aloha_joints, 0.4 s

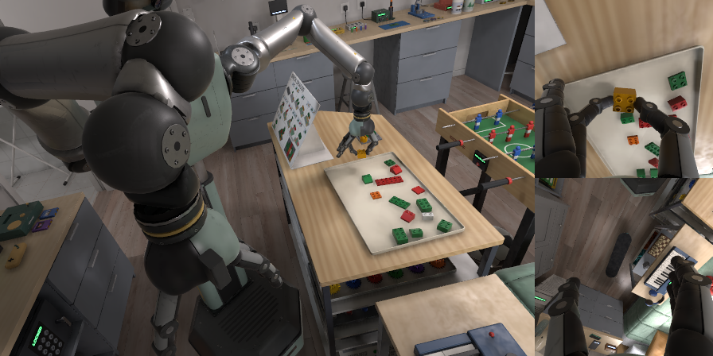R joints 136 11 -146 57 -84 59 26, 631 -263 1284, 0 0 -100, 0 100 0, 126, tips 0 -75 145, 23 74 147, 0 74 147, -23 74 147. L joints 50 105 -85 108 -54 0 -51, 257 595 880, 0 -1 -100, 80 59 -1, 25, tips 0 23 144, 23 -87 141, 0 -20 146, -23 -88 141. Torso joints 802. Base. Camera 870 -324 1631, -65 47 -60, 68 71 -17
[0.870, 1.832, -1.492, 1.877, -0.946, 0.000, -0.884, 0.20, 0.000, 0.023, 0.144, 0.023, -0.087, 0.141, 0.000, -0.020, 0.146, -0.023, -0.088, 0.141, 2.367, 0.200, -2.555, 1.003, -1.468, 1.037, 0.448, 1.00, 0.000, -0.075, 0.145, 0.023, 0.074, 0.147, 0.000, 0.074, 0.147, -0.023, 0.074, 0.147, 0.802, 0.000, 0.000, 0.000]

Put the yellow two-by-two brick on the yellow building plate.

[0.893, 1.818, -1.486, 1.550, -0.991, 0.176, -0.996, 0.08, 0.000, 0.001, 0.135, 0.023, -0.079, 0.144, 0.000, 0.012, 0.130, -0.023, -0.083, 0.142, 2.371, 0.202, -2.553, 1.007, -1.470, 1.036, 0.447, 1.00, 0.000, -0.075, 0.145, 0.023, 0.074, 0.147, 0.000, 0.074, 0.147, -0.023, 0.074, 0.147, 0.801, 0.000, 0.000, 0.000]
